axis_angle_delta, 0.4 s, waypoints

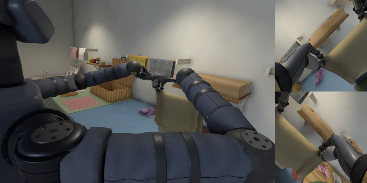R 679 -243 338, 46 -6 -89, 89 10 45, 2, tips 17 36 124, 21 54 127, 4 53 127, -13 47 122, -28 49 109. L 707 -27 336, 45 -5 -89, -84 32 -44, 1, tips 18 -35 125, 21 -52 126, 8 -50 127, -12 -47 122, -27 -49 110. Base. Camera -12 -469 556, 73 62 -27, 66 -75 5

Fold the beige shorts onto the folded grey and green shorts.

right position: -0.1 -1.3 0.1; rotation: -0.53 -0.69 -0.49 0.1; gripper: 0.0; thumb: 0.3 3.5 -1.7; index: -0.2 -2.5 -1.1; middle: 0.0 -1.3 -0.7; ring: 0.0 0.0 0.0; little: 0.0 0.0 0.0
left position: 0.0 -1.3 0.0; rotation: -0.49 -0.87 -0.01 0.7; gripper: 0.1; thumb: 0.2 -3.5 -1.6; index: -0.2 2.2 -1.1; middle: -0.4 1.3 -0.6; ring: 0.0 -0.1 0.0; little: 0.0 0.0 0.0
